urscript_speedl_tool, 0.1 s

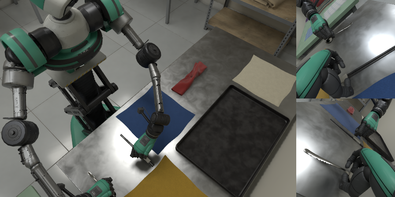R -186 1032 238, 13 98 12, 67 -17 73, 6, tips 17 32 106, 18 62 108, 6 43 75, -10 40 67, -21 39 60. L -36 1016 404, -1 100 -1, 70 2 71, 17, tips 17 -24 107, 17 -68 108, 6 -44 75, -10 -41 66, -21 -39 60. Base. Camera 1042, 0 82 57, 100 0 0

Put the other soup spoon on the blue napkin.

speedl(in_tool([0.000, 0.000, 0.000, 0.00, 0.00, 0.00]), a=5) # right
rq_move(240) # right
set_thumb([0.000, 0.000, 0.000]) # right
set_index([0.000, 0.000, 0.000]) # right
set_middle([0.000, 0.000, 0.000]) # right
set_ring([0.000, 0.000, 0.000]) # right
set_little([0.000, 0.000, 0.000]) # right
speedl(in_tool([0.000, 0.002, 0.044, 0.00, 0.00, 0.00]), a=5) # left
rq_move(211) # left
set_thumb([-0.001, 0.028, -0.010]) # left
set_index([0.004, 0.014, -0.010]) # left
set_middle([0.000, 0.000, 0.000]) # left
set_ring([0.000, 0.000, 0.000]) # left
set_little([0.000, 0.000, 0.000]) # left
set_base([0.000, 0.000, 0.00])
